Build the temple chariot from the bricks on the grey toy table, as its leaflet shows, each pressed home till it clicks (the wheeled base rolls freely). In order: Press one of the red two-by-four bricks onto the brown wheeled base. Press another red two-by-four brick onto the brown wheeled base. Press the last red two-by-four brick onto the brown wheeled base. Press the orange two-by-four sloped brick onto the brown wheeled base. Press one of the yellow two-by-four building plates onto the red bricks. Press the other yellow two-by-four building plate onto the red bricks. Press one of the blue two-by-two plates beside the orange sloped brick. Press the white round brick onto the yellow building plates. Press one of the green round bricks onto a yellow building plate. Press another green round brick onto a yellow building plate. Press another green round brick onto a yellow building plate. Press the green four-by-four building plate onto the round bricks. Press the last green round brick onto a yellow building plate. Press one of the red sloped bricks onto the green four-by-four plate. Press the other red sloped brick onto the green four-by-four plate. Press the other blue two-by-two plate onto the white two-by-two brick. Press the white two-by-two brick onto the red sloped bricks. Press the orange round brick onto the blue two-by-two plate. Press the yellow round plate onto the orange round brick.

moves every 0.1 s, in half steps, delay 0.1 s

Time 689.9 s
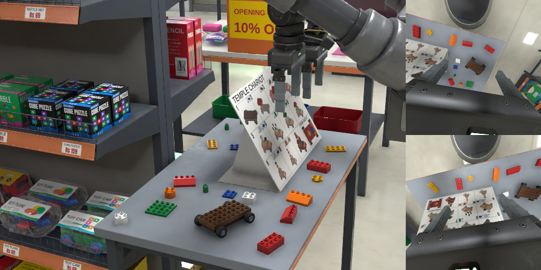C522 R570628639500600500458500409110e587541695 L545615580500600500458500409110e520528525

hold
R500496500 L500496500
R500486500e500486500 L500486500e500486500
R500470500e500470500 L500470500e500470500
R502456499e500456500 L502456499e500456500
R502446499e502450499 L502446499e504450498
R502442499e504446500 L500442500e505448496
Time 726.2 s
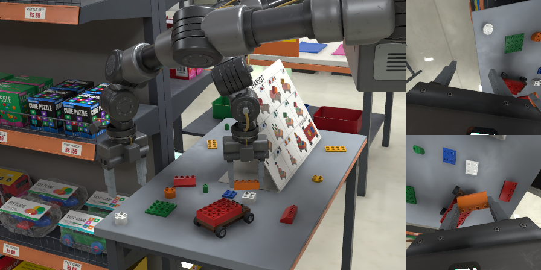C522 R521675594501600500600499495062e514581649 L449662569500600500575500567074e496564537

R482506491500568500500e503512495
R483510493500570500500e508518497
R487520496500568500500e510526498
R491522495498564500500e512528498
R495516497500540500500
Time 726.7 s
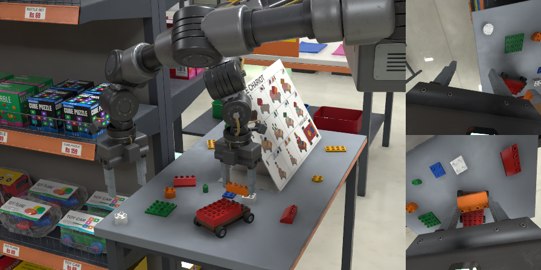C522 R516677592500600500579500439062e515583647 L449662569500600500575500567074e496564537

R498506498
R502502500500502500500
hold
hold
hold
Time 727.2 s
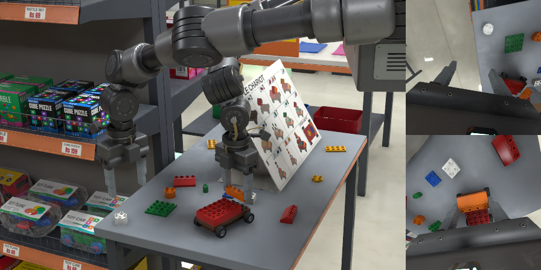C522 R516679591500600500567500426062e516586647 L449662569500600500575500567074e496564537

hold
R497504496500502500500
R493512495
R495522495
R497528496
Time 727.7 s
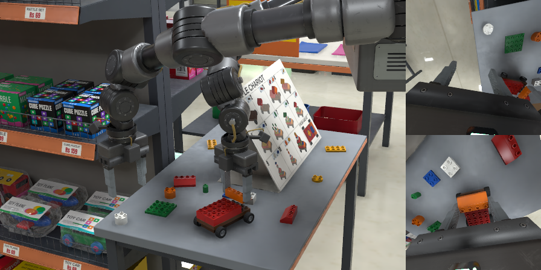C522 R515681591501600500566500425062e516586646 L449662569500600500575500567074e496564537

R498522498
R498512498
R498504498
R500504498
R498504498
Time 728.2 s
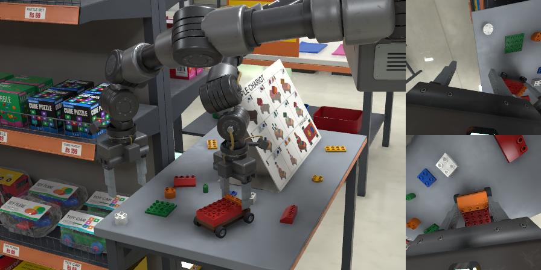C522 R514685590500600500566500425062e517589645 L449662569500600500575500567074e496564537

R498508500
R500516500
R502524502
R502526502
hold
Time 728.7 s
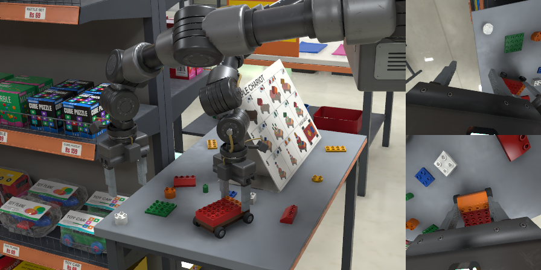C522 R514686590500600500566500425063e518590644 L450661569500600500575500567074e496564537

hold
R503510504
R503502504
R502500502
R500500502500500500512
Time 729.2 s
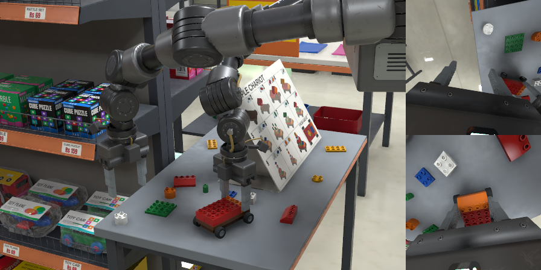C522 R514686590500600500566500425062e518590644 L449662569500600500575500567074e496564537

hold
R500498502
hold
hold
hold
R500474500
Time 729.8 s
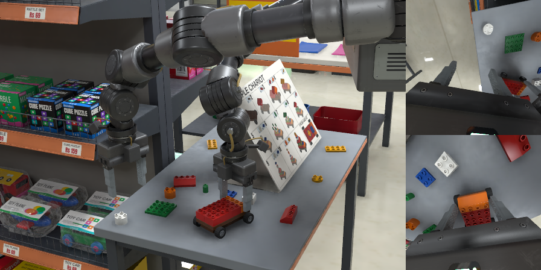C522 R514686590500600500566500425074e518590645 L449662569500600500575500567074e496564537

R495452505500504500509
R472452527500510500500
R448472555500518500500e489464546
R427490574500524500500e495470556
R420500582500526500500e503484554
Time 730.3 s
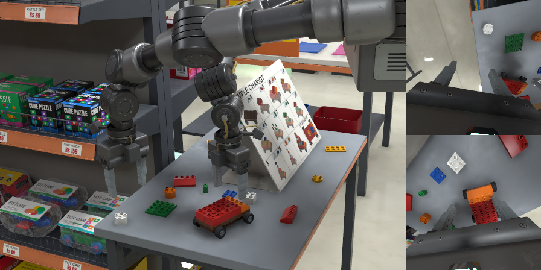C522 R509678595500600500561500421083e516584650 L450661569500600500575500567074e496564537

R422506585500526498500e506490552
R427506587500526500500
R436508591500528500500
R445508598500528502500
R456508604500526500500
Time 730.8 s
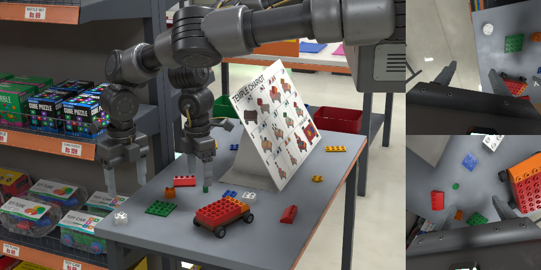C522 R490679617501600500542500409083e517581663 L449662569500600500575500567074e496564537

R465508609500526500500
R475508611500528500500
R483508610500528502500e523494557
R492506613500526502500e526490561
R500506613500524502500
